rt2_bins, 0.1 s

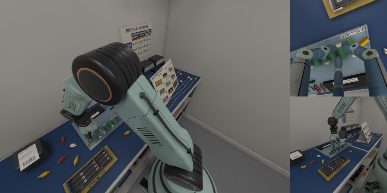R 428 149 86, -1 -4 -100, 77 64 -3, 22, tips 0 -19 146, 16 9 147, -17 9 147. Base. Camera 26 149 680, 47 -53 -70, -75 -66 0

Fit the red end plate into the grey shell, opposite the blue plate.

0 138 117 128 128 127 99 217 128 128 128 128 128 128 128 128 128 128 128 128
